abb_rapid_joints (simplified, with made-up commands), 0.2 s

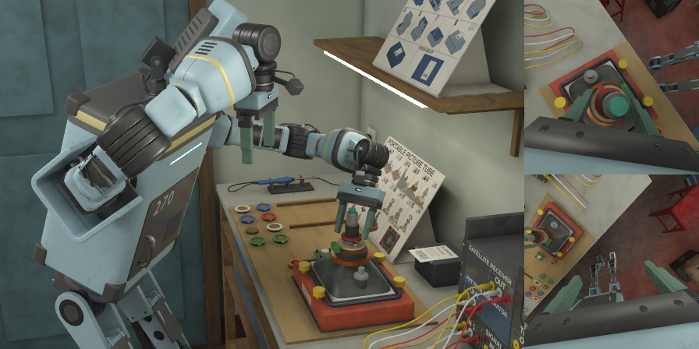R joints 148 37 -84 96 -56 112 -113, 403 -182 526, 0 0 -100, 0 -100 0, 110. L joints 87 43 -63 90 -81 85 -61, 516 179 201, -12 -49 -86, -97 23 0, 66. Torso joints 453. Base. Camera 844 -1352 926, -33 88 -34, 94 34 -2
T_ROB_R: MoveAbsJ [147.6,37.2,-84.4,96.2,-55.7,112.4,-112.5], v10, fine, tool0;
T_ROB_R: g_MoveTo 110.0;
T_ROB_L: MoveAbsJ [87.1,43.1,-62.8,90.0,-80.9,85.1,-60.9], v10, fine, tool0;
T_ROB_L: g_MoveTo 66.0;
Set_torso [452.7];
Set_base [0.0,0.0,0.0];

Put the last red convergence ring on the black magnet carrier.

T_ROB_L: MoveAbsJ [88.0,43.7,-62.2,89.8,-80.0,86.3,-61.1], v80, fine, tool0;
